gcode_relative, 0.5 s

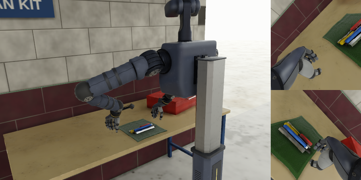R 391 -112 88, 1 1 -100, 98 17 1, 40, tips 15 19 124, 21 74 125, 4 74 125, -12 75 122, -27 77 110. L 414 237 98, 3 -1 -100, -98 22 -3, 30, tips 15 -24 124, 21 -70 125, 4 -70 126, -13 -69 122, -27 -72 109. Base. Camera -714 912 697, 77 -58 -25, -61 -79 -4

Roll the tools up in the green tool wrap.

T1 G91 G1 X-10.6 Y1.6 Z-4.4 A0.0 B-0.2 C0.0 S27.2
T1 M100 (thumb) -0.1 6.9 0.0
T1 M100 (index) 0.0 -5.9 0.1
T1 M100 (middle) 0.0 -6.2 0.1
T1 M100 (ring) 0.0 -7.2 0.0
T1 M100 (little) -0.1 -5.7 0.0
T2 G91 G1 X-11.0 Y-17.6 Z-5.3 A0.0 B0.0 C0.0 S23.0
T2 M100 (thumb) -0.2 -5.1 -0.5
T2 M100 (index) 0.0 2.6 0.0
T2 M100 (middle) 0.0 2.8 -0.5
T2 M100 (ring) 0.0 2.1 0.0
T2 M100 (little) 0.0 3.2 0.0
